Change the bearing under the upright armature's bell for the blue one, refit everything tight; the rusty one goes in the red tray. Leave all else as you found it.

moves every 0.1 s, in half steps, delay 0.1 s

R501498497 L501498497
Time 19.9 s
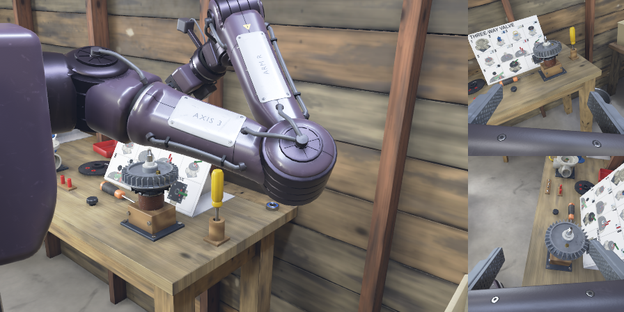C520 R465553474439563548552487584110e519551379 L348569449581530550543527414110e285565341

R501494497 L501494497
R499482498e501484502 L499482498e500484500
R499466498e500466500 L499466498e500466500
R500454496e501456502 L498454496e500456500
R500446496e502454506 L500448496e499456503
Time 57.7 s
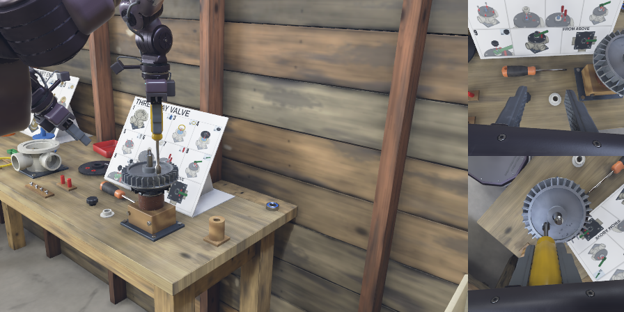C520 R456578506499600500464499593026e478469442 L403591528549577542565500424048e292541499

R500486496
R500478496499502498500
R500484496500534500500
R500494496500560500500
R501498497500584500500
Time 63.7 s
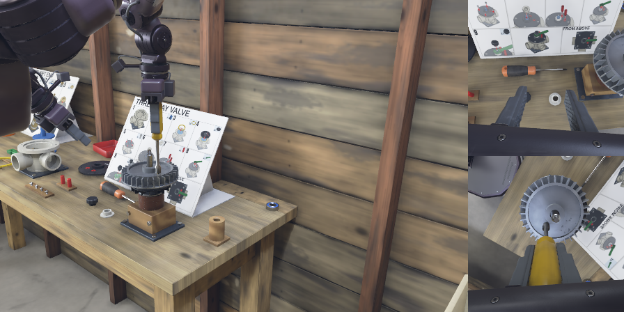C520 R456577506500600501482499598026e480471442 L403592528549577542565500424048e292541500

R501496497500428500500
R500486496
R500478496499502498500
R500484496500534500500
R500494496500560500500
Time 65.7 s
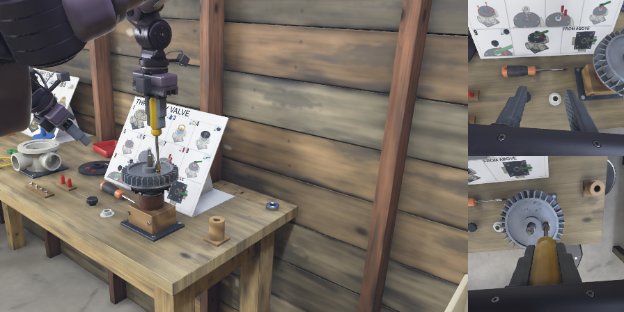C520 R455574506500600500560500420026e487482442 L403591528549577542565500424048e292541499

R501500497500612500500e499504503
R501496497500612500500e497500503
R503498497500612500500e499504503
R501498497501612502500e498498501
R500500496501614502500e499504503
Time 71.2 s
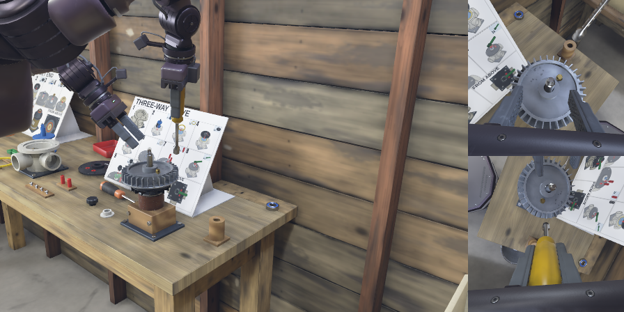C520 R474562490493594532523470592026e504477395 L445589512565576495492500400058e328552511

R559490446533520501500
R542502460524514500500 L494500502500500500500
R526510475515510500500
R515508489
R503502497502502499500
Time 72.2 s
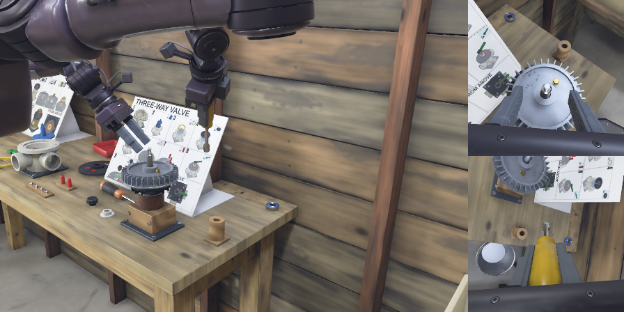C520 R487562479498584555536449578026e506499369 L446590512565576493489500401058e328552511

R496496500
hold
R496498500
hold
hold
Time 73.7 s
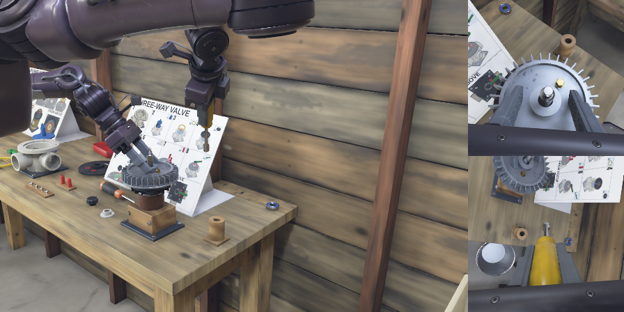C520 R487562479498584555536449578026e506498369 L451604511565575493490500401049e331557508

L497500499500500500460
L497498499500500500490
L497498499500500500490
L497498499500500500490
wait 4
L496488500
L495474498
L497452499
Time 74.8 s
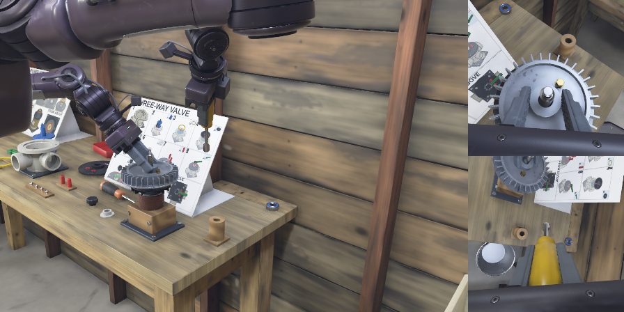C520 R487562480498584555536450578026e506498369 L451603511565576493490500401039e331556508

L497434499
L497426499e514482513
L495426498e516482513
L493430490
L487442480
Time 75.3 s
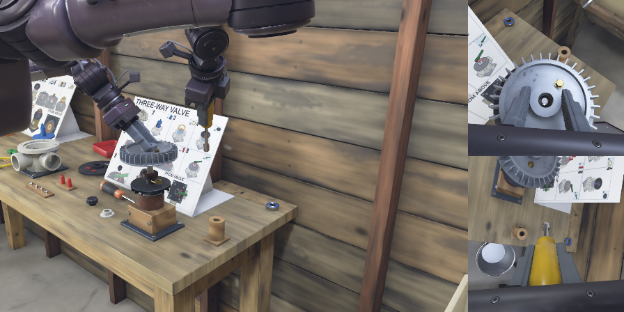C520 R487562480498584555536449578026e506498369 L451585510565576494490500401039e334551512

L473462448
L463480420499498498500
L471502397
L488522392500498500500
L517542403500496500500
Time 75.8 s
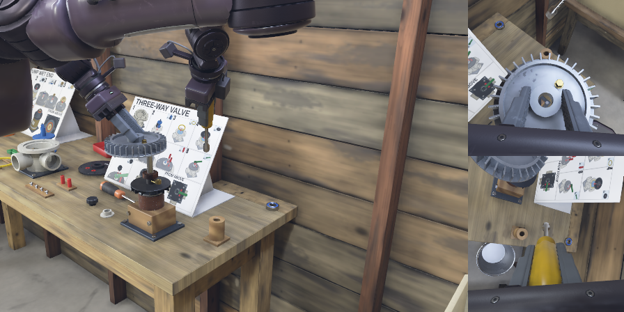C520 R487562479498584555536449578026e506498369 L445580491565575494491500400039e333554510

L543558418
L555574437
L560584452
L556592467499498498500
L547598477
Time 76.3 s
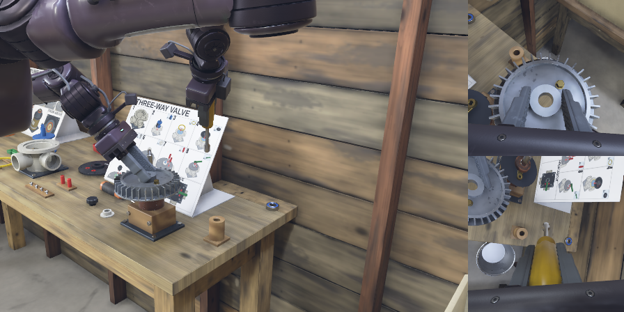C520 R487562480498584555536450578026e506498369 L460600473565576495493500400039e343564501

L535604485
L526606491
L515596494e516518476
L504580498
L498564501
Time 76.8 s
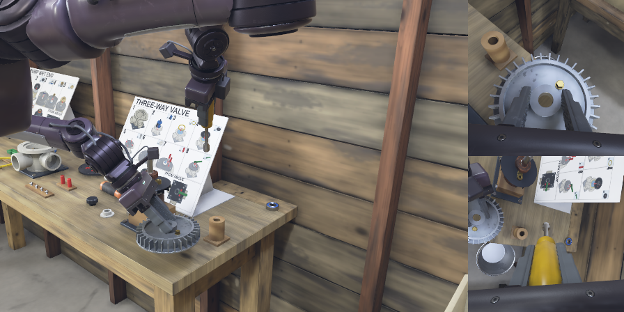C520 R487562480498584555536450578026e506498370 L468628469565576496494500400039e347569494

L496546502
L496530502
L496520502500498500519
L498510501
hold
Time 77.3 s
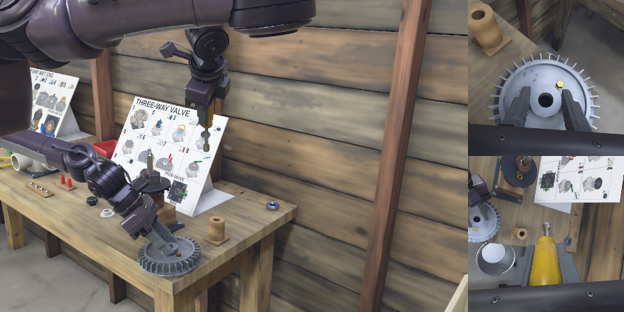C520 R487562480498584555536449578026e506498370 L468639470565576496495500400039e349570493

hold
hold
hold
hold
hold
L497500499
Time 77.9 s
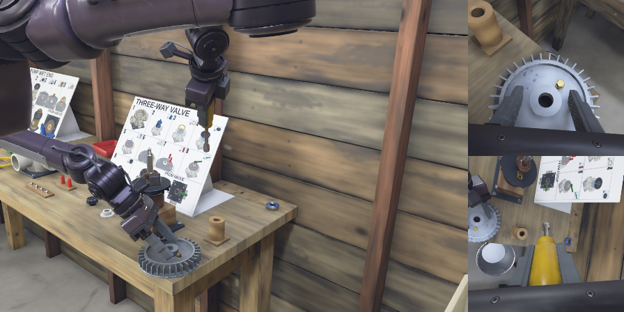C520 R487562479498584555536450578026e506498370 L468639470565575496495500400058e349570493

hold
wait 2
L497478499
L496454500
L497428503
L495414504
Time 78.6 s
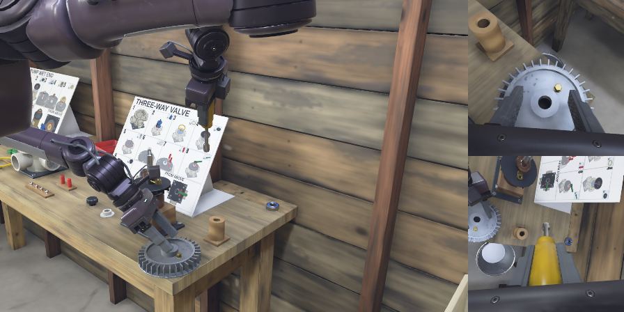C520 R487562479498584555536449578026e506498370 L468630470566575496495500400058e347568495

L493398509e495488518
L489388516500502500500e496486517
L483386527e500482520
L479390537
L473398549500502500500
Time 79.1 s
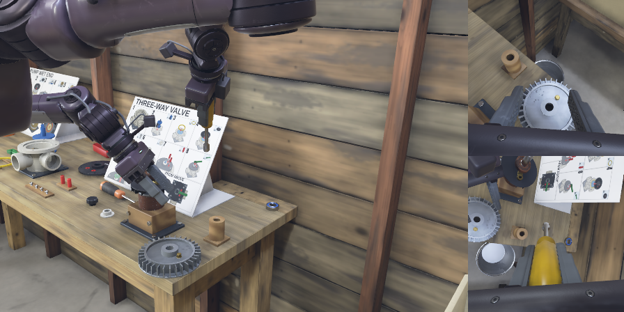C520 R487562479498584555536449578026e506498370 L465601476566575496494500400058e346564501

L466408563
L459424577501502502500
L453442588501504502500
L448470597498504501500
L448498597e445484515
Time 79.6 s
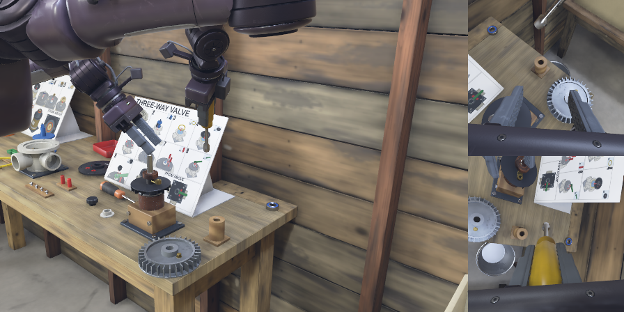C520 R487562480498584555536450578026e506498369 L454583497566575494491500400058e338555510

L456528580500502500500e452498501
L466548558
L481548532500502500500
L490538513
L496520502
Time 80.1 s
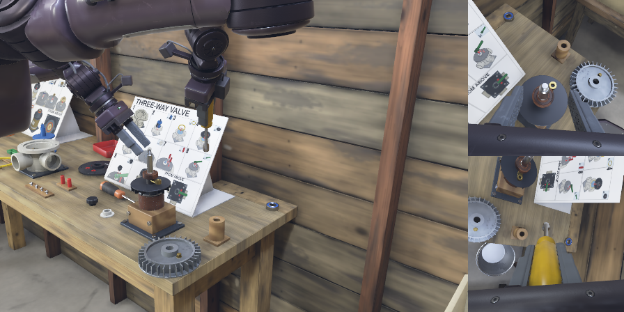C520 R487562480498584555536449578026e506498369 L446593511565575493489500401058e328555509

hold
hold
hold
L508514499
L519532498
L521544498
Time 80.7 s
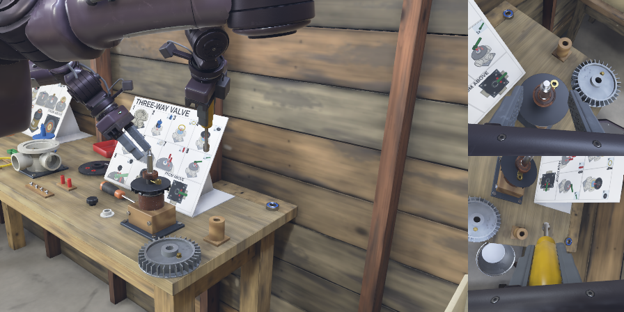C520 R487562479498584555536449578026e506498369 L448596511565575493489500401058e330557508

L514548498
L508540499
L499528498502500499460
L497514499502500499460
L497506499500498500460
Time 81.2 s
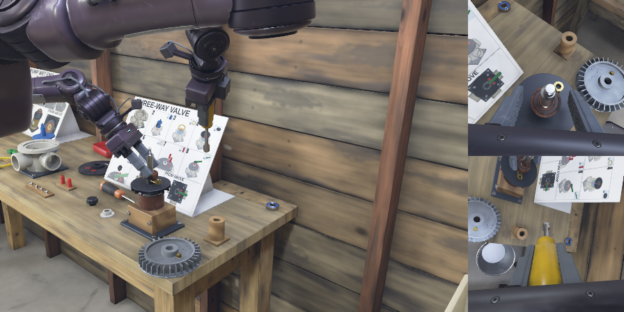C520 R487562480498584555536450578026e506498369 L451607511565576493489500401058e331559506

L497500499500500500460
L498500501500500500461
hold
hold
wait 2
R489490485 L498492501
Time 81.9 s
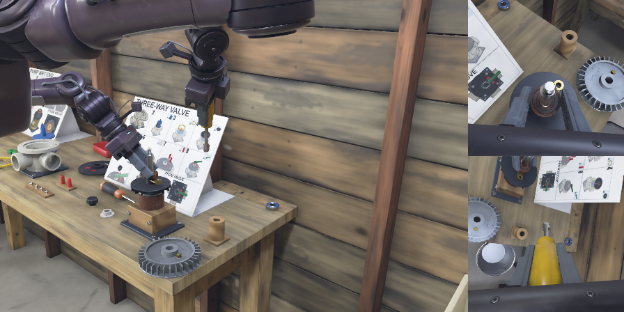C520 R487562479498584555536449578026e506498369 L451607511565576493489500401038e331559506

R479486472 L497484499
R477494466 L497476499
R478506470500500500500 L497466499
R486506482 L496458500
R495502493 L496450500
